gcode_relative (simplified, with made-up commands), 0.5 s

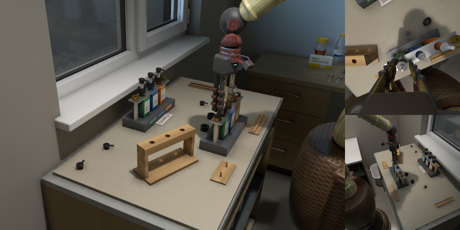R 391 271 170, 0 0 -100, -2 -100 0, 41. Base. Camera -242 1075 655, 66 -59 -47, -66 -75 3

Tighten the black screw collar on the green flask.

G91 G1 X0.0 Y1.2 Z0.1 A0.1 B0.1 C61.2 S40.7
